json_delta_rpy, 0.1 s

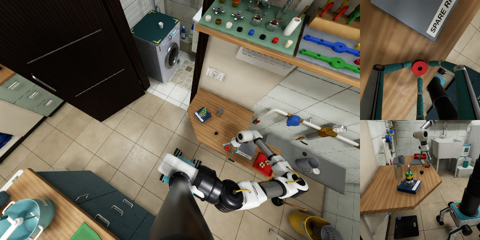R 393 -283 804, -17 1 -99, -98 4 17, 56, tips 0 -34 199, 30 17 199, -30 17 200. Base. Camera 26 17 1977, 32 18 -93, 48 -88 -1

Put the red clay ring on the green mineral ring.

{"arm": {"position": {"x": -0.2, "y": 0.0, "z": -0.5}, "grip": 0.26, "thumb": {"thumb_x": 0.0, "thumb_y": 1.4, "thumb_z": 0.0}}}
